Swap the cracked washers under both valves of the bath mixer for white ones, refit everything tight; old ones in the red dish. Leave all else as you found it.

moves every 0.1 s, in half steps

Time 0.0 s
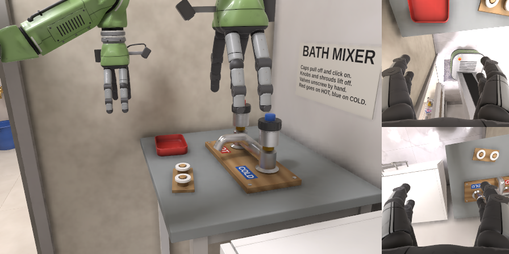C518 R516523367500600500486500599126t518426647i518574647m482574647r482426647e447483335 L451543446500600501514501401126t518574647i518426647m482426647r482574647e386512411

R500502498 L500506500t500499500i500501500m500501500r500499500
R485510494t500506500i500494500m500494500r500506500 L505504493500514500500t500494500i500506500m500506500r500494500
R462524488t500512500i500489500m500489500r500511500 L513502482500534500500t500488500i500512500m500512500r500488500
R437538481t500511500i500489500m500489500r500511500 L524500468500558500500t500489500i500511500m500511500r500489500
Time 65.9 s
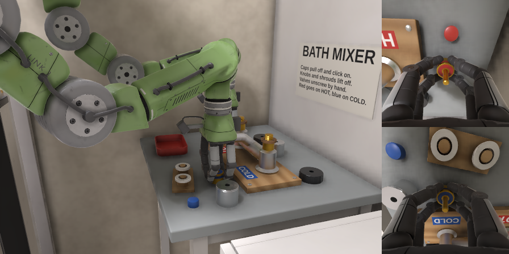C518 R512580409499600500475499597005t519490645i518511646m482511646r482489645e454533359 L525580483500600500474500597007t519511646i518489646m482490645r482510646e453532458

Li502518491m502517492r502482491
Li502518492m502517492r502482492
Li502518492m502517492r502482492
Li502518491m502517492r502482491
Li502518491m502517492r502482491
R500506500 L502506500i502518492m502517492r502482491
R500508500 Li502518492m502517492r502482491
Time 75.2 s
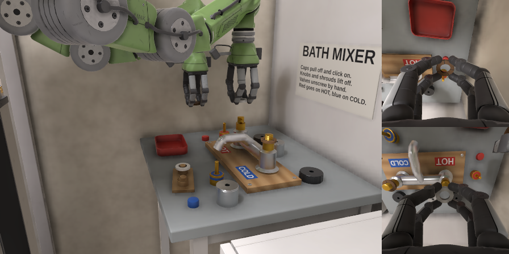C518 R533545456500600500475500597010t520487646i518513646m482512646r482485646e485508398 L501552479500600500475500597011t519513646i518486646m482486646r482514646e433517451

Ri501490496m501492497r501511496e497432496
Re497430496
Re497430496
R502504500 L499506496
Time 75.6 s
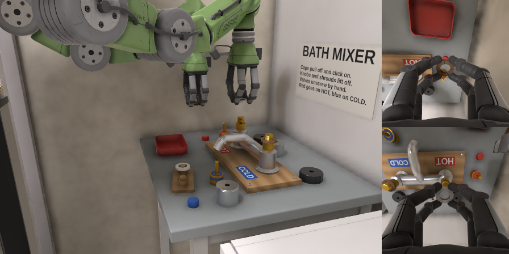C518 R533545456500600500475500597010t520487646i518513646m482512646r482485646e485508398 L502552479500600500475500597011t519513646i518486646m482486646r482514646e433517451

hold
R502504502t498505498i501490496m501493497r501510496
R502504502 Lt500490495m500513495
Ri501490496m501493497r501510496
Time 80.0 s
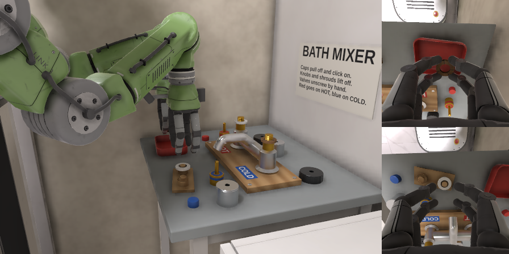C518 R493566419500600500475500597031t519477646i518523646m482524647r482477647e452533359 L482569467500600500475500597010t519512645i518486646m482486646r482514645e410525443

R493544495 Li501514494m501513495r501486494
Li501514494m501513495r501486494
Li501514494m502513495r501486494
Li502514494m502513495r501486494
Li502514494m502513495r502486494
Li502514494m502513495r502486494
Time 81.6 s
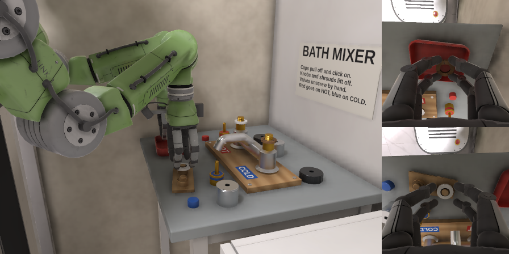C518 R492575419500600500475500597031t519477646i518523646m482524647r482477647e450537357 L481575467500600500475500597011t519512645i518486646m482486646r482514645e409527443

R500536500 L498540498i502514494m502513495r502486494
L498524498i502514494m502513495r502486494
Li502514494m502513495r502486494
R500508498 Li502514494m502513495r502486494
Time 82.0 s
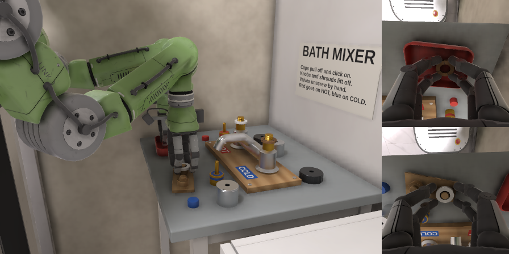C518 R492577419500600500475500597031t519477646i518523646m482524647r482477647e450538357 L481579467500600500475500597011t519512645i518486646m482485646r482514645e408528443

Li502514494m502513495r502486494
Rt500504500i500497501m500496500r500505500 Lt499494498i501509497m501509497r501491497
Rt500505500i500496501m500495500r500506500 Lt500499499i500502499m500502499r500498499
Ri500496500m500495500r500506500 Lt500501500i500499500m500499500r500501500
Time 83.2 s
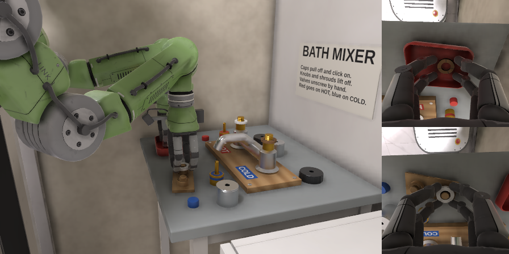C518 R492577419500600500475500597013t519486646i518515646m482512645r482487646e450538357 L481579467500600500475500597030t519523646i518477646m482476646r482523646e408528443

R498488500m500487495r500517493 L498478498
R503472493m500490496r500513494 L503456495
R515468480m500492497r500511495 L518434485
R531470465 L536426470
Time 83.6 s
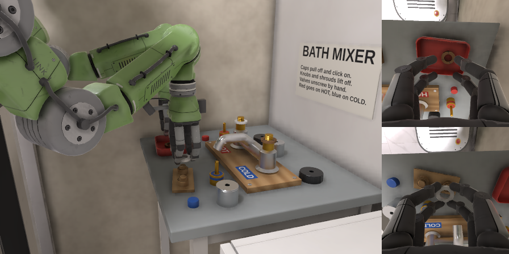C518 R494570416500600500475500597013t520486646i518515646m482510645r482491645e450536357 L484567465500600500475500597030t519523647i518477646m482476646r482524647e410525444

R547470449 L556434453
R557470437 L570448441
R562474430 L579462436
R564476430 L583472433e588460505
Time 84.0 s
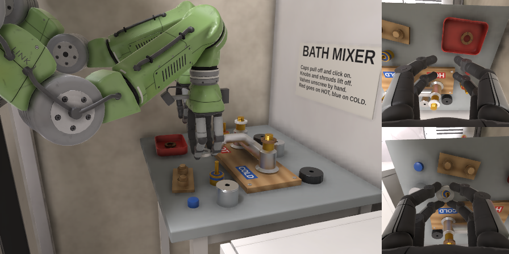C518 R507562403499600501475499597014t520486646i518515646m482510645r482491645e451531356 L499556453499600501475499597030t519523647i518477646m482476646r482524647e422518447

R564476428e510454502 L585478431e593466498
R564476428t498511495i501483493m501492497r501510496 L585484431
R564478430 L584490429
R559482435 L586492428
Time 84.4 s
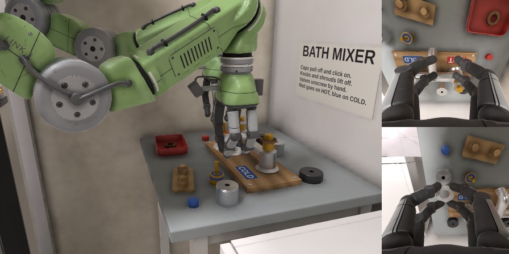C518 R520555388499600501475499597013t520486646i518515646m482510645r482490645e455526356 L517551438499600501475499597030t519523647i518477646m482476646r482524647e441515446

R547486447 L586496428
R533492463 L586500428
R517500481 L587506430
L579510436
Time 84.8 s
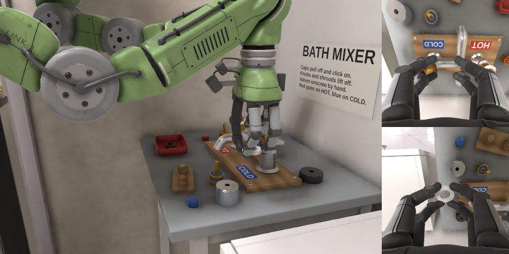C518 R527552381499600500475500597014t520486646i518515646m482511645r482490645e459522356 L536551423499600501475499597030t519523647i518477646m482476646r482524647e460510439

Ri501483493m501492497r501510496 L562516452
L540518470
Ri501483493m501492497r501510496 L520514487
Ri501483493m501492497r501510496 L506508497
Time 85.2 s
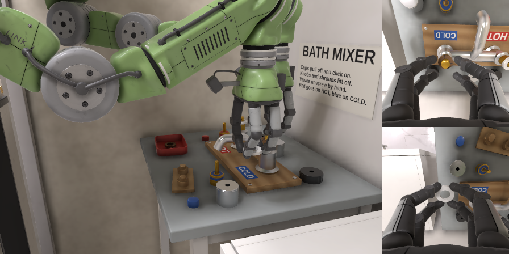C518 R527552381500600500475500597014t520486646i518515646m482511645r482490646e459522356 L543553417499600501475499597030t519523647i518477646m482476646r482524647e469508435

Ri501483493m501492497r501510496
Ri501483493m501492497r501510496
Ri502483493m502492497r502510496
Ri502482493m502492497r502510496
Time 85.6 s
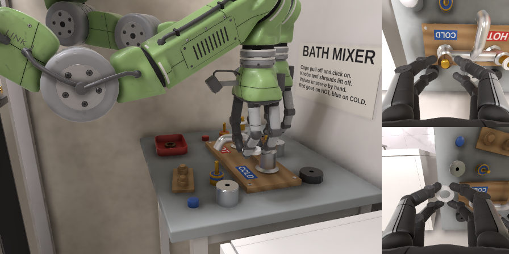C518 R527552381500600500475500597014t520486646i518515646m482511645r482490646e459522356 L543553417500600500475500597030t519523647i518477646m482476646r482524647e469508435

R501508504i502482493m502492497r502510496 L502504502
Ri502482493m502492497r502510496
Ri502482493m502492497r502510496 L500502502
Rt498511495i502482493m502492497r502510496
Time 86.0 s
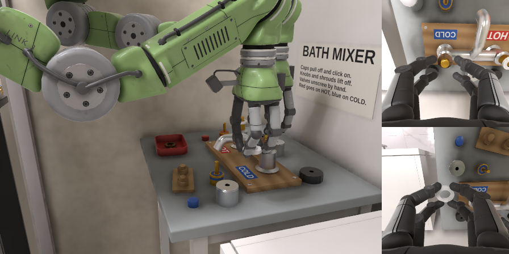C518 R527552382500600500475500597014t520486646i518516647m482511645r482490646e459522356 L543553417500600500475500597030t519523647i518477646m482476646r482524647e469508435

Ri502482492m502491496r502510496
Ri502482492m502491496r502510496 L500504500
Ri502482492m502491496r502510496 L500516500
Ri502482493m502492497r502510496 L502534498
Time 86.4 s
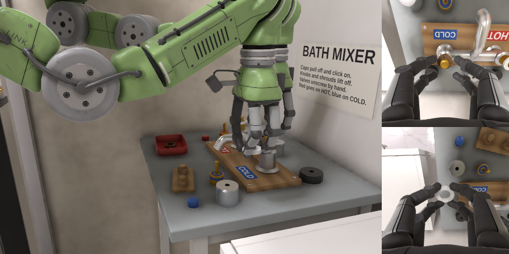C518 R527552382500600500475500597014t519486646i518515646m482511645r482490646e459522356 L543555418500600500475500597030t519523647i518477646m482476646r482524647e469508436

Ri502482493m502492497r502510496 L502540498
Ri502482493m502492497r502510496 L500534500
Ri502482492m502492496r502510496 L500522500
Ri502482492m502491496r502509496 L500512500
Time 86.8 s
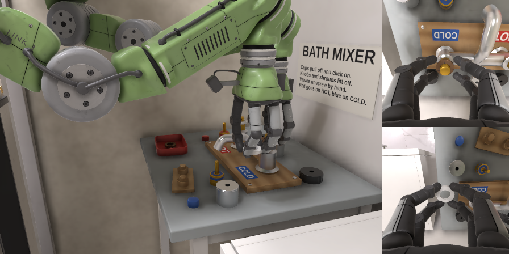C518 R527552382500600500475500597014t519486646i518516646m482511645r482490646e459522356 L544560417500600500475500597030t519523647i518477646m482476646r482524647e469511436

Ri502482492m502492496r502509496
Rt498512495i502482492m502492497r502509496
Ri502482492m502492497r502509496
Ri502482492m502492497r502509496
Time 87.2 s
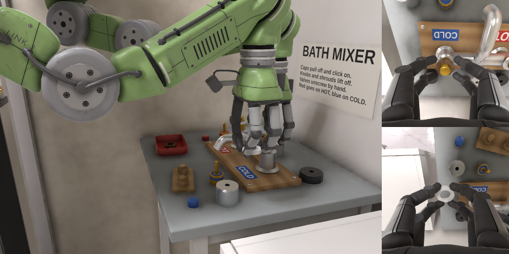C518 R527552382500600500475500597014t519486646i518515646m482511645r482490645e459522356 L544560417500600500475500597030t519523647i518477646m482476646r482524647e469511436

Ri502482493m502492497r502509497
Ri502482493m502492497r502509497 L500502498
Ri502482493m502492497r502509497
Ri502482492m502491496r502509496
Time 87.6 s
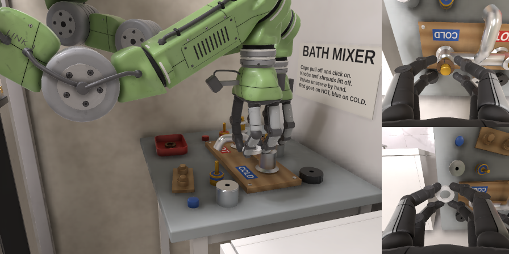C518 R527552382500600500475500597014t519486646i518515646m482512645r482490646e459522356 L544560417500600500475500597030t519523647i518477646m482476646r482524647e469511435

Ri502482492m502491496r502509496
Ri502482492m502491496r502509496
Ri502482492m502492497r502508497 Lt500496500i500503500m500503500r500495500
Ri502482492m502492497r502508496 Lt500495500i500504500m500505500r500494500
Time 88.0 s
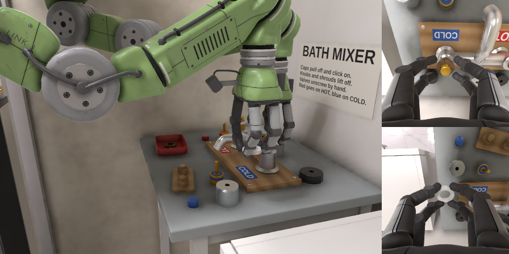C518 R527552382500600500475500597014t519486646i518515646m482511645r482490646e459522356 L544560417500600500475500597027t519521647i518478646m482478646r482521647e469511435

Ri502482492m502492497r502508496 Lt500495500r500494500
Ri502482492m502492497r502509496 Lt500495500i500504501m500504501r500494500
Ri502482492m502492497r502508497 Lt500495500i500504501m500505500r500494500
Ri502482492m502492497r503508497 Lt500495500i500504500m500505500r500494500
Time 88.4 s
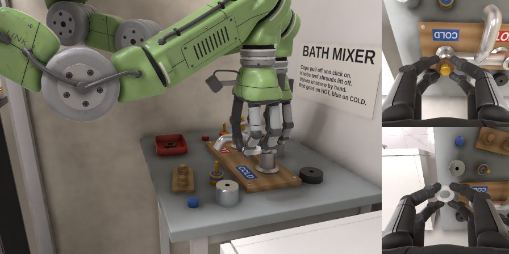C518 R527552382500600500475500597014t519486646i518515646m482511645r482490645e459522356 L544560417500600500475500597017t519515647i518482647m482483647r482515647e469511435

Ri502482492m503492497r503508497 Lt500499500i500506500m500506500r500499500
Ri502482492m503492497r503508497 Lt500498499i500504499m500503499r500496498
Ri502482492m503492497r503508497 Lt500493497i500510496m500509496r500489495
Ri502482492m503492497r503508497 Lt500488495i500515493m500514493r500483492
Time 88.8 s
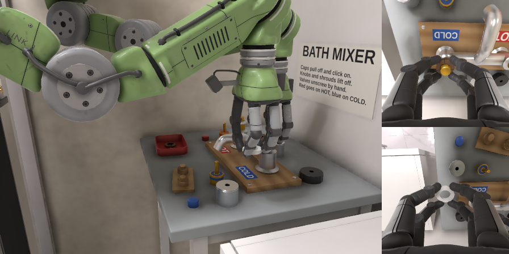C518 R527552382500600500475500597014t519486646i518515646m482512645r482490646e459522356 L544560417500600500475500597013t519514646i518485647m482485646r482513646e469511435

Ri502482492m503492497r503509497 L500500500t500488495i500516493m500516493r500482492
Ri503482492m503492497r503509497 L500492500r500483493
Ri503482492m503492497r503509496 L500480500
Ri503482492m503492497r503509496 L500470500t499490496
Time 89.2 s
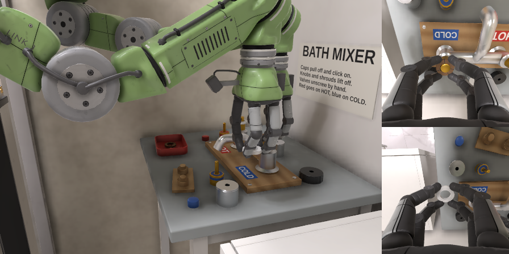C518 R527552382500600500475500597014t519486646i518515646m482512646r482490646e459522356 L544557417500600500475500597010t520512646i518486646m482486646r482513646e469510435

R501508504i503482492m503492497r503509496 L495466505
R506504515i503482492m503492497r503508497 L476472516
R515498532i503482492m503492497r503508497e524450515 L456482531e489476506
R525490557i503482492m503492497r503508497 L434492548
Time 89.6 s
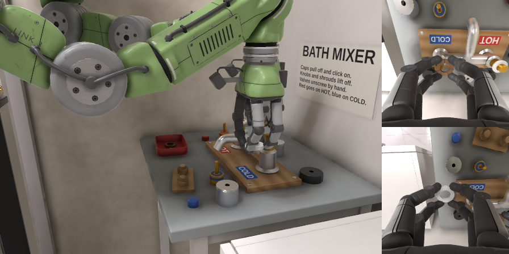C518 R529550386499600500475500597014t519486646i518516646m482512646r482490646e461521358 L537550421500600500475500597010t520512646i518485646m482486646r482513646e465509437

R534484578i503482492m503492497r503508497 L418500561
R540482591i503482492m503492497r503508497 L411508566
R544480594i503482492m503492497r503508497 L413510566
R546484594i503482492m503492496r503508496 L412514562
